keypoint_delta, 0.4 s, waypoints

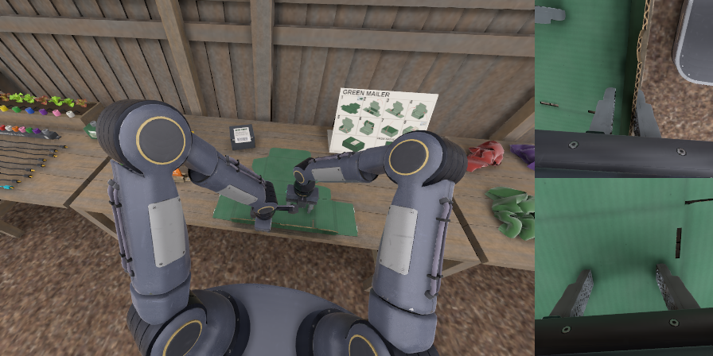R 125 686 416, 0 100 0, 99 0 -15, 70. L -4 652 338, 3 98 18, -14 19 -97, 18. Base. Head 8 50. Camera 700, 0 77 64, 100 0 0

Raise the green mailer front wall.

R501506499495501499505500499 L500528500501499510500500501 B500500500 E500500
